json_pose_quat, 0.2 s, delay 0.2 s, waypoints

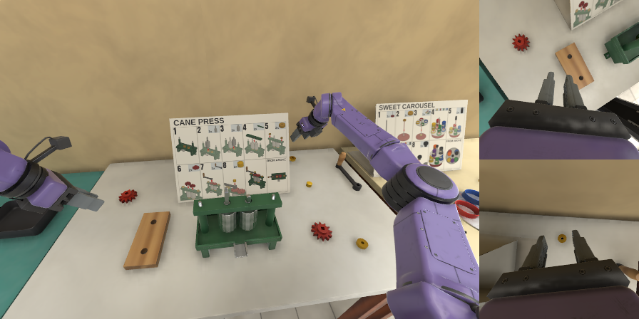R 706 -495 136, 53 3 -85, 4 -100 0, 50. L 535 214 181, 27 -37 -89, -80 -60 1, 22. Base. Camera 133 -28 539, 75 -26 -60, -33 -95 0
{"right": {"position": [0.706, -0.495, 0.136], "rotation": [0.008, -0.960, -0.019, -0.278], "gripper": 0.050}, "left": {"position": [0.535, 0.214, 0.181], "rotation": [0.108, 0.869, -0.434, 0.209], "gripper": 0.022}, "base": [0.000, 0.000, 0.000]}

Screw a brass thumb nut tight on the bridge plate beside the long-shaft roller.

{"right": {"position": [0.724, -0.494, 0.082], "rotation": [-0.006, -0.958, 0.014, -0.286]}, "left": {"position": [0.534, 0.213, 0.182]}}
